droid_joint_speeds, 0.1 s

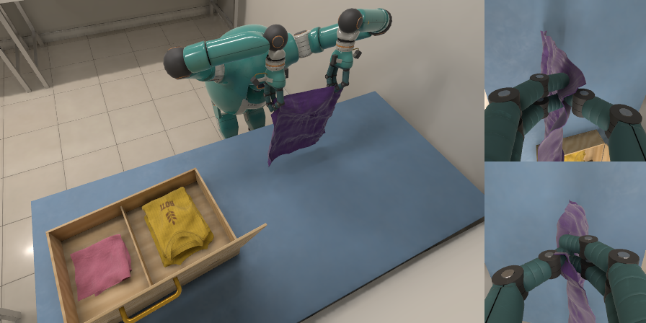R joints 156 71 -85 107 -61 97 72, 437 -137 351, 25 1 -97, -97 3 -25, 0, tips 0 0 141, 12 2 143, -12 4 145. L joints 148 69 -74 106 115 -100 -109, 444 124 352, 26 -5 -96, 96 -3 26, 0, tips 0 3 142, 12 -4 144, -12 -5 144. Torso joints 385. Base. Camera 1003 -588 1030, -49 30 -82, 45 89 5

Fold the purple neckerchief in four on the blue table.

[-0.04, 0.08, 0.03, 0.26, 0.10, -0.07, 0.20, 1.00, 0.000, 0.000, 0.000, 0.000, 0.000, 0.000, 0.000, 0.000, 0.000, -0.06, 0.08, 0.04, 0.30, 0.09, 0.06, 0.19, 1.00, 0.000, 0.000, 0.000, 0.000, 0.000, 0.000, 0.000, 0.000, 0.000, 0.000, 0.000, 0.000, 0.00]
